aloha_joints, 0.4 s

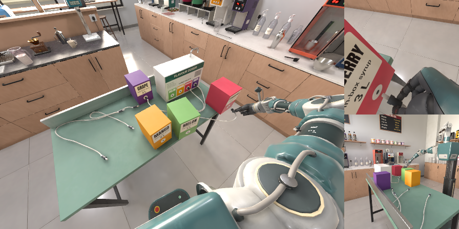R joints 69 82 -123 53 -9 30 -168, 414 -648 51, 42 60 -68, 32 -80 -51, 2, tips 16 34 125, 16 58 125, 7 45 62, -10 43 56, -22 42 51. Torso joints 831. Base. Camera 120 -37 685, 56 -24 -80, -40 -92 0
[1.206, 1.435, -2.143, 0.934, -0.162, 0.531, -2.928, 0.03, 0.016, 0.034, 0.125, 0.016, 0.058, 0.125, 0.007, 0.045, 0.062, -0.010, 0.043, 0.056, -0.022, 0.042, 0.051, 0.831, 0.000, 0.000, 0.000]

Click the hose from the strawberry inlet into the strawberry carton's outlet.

[1.197, 1.413, -2.140, 0.911, -0.153, 0.535, -2.924, 0.00, 0.015, 0.048, 0.120, 0.018, 0.044, 0.120, 0.007, 0.045, 0.062, -0.010, 0.043, 0.056, -0.021, 0.042, 0.050, 0.831, 0.000, 0.000, 0.000]
